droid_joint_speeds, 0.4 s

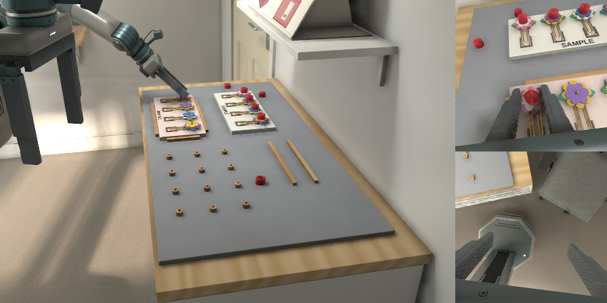R joints 119 46 -83 129 -56 98 -93, 397 -194 312, 0 0 -100, 0 -100 0, 128. L joints 68 118 -97 125 44 -30 56, 371 684 56, 63 23 -74, 34 -94 0, 35. Torso joints 691. Base. Camera 753 -792 616, -14 88 -46, 99 15 -1

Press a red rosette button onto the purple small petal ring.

[0.00, 0.00, 0.00, 0.00, 0.00, 0.00, 0.00, 0.00, -0.13, 0.04, 0.19, 0.01, 0.19, -0.01, -0.11, 0.73, 0.001, 0.000, 0.000, 0.000]
